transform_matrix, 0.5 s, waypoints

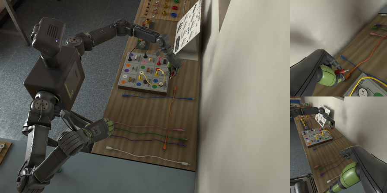R 323 -279 378, -31 38 -87, 77 64 1, 96, tips 15 -12 123, 21 106 124, 4 106 125, -13 107 122, -28 104 102. L 612 278 156, -4 -16 -99, -94 34 -2, 1, tips 15 -36 125, 16 -59 126, 7 -45 64, -10 -42 56, -22 -41 51. Base. Camera 588 -704 1247, -8 58 -81, 98 18 2
right matrix: -0.557 0.769 -0.313 0.323 0.666 0.639 0.385 -0.279 0.496 0.006 -0.868 0.378; gripper: 0.096; thumb: 0.015 -0.012 0.123; index: 0.021 0.106 0.124; middle: 0.004 0.106 0.125; ring: -0.013 0.107 0.122; little: -0.028 0.104 0.102
left matrix: -0.343 -0.938 -0.037 0.612 -0.925 0.345 -0.159 0.278 0.162 -0.020 -0.987 0.156; gripper: 0.001; thumb: 0.015 -0.036 0.125; index: 0.016 -0.059 0.126; middle: 0.007 -0.045 0.064; ring: -0.010 -0.042 0.056; little: -0.022 -0.041 0.051
base: 0.000 0.000 0.000

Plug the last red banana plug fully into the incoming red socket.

right matrix: -0.557 0.769 -0.313 0.323 0.667 0.639 0.384 -0.279 0.495 0.005 -0.869 0.378
left matrix: -0.560 -0.823 0.095 0.571 -0.820 0.567 0.078 0.327 -0.118 -0.034 -0.992 0.186; gripper: 0.000; thumb: 0.016 -0.044 0.121; index: 0.017 -0.051 0.123; ring: -0.011 -0.043 0.056
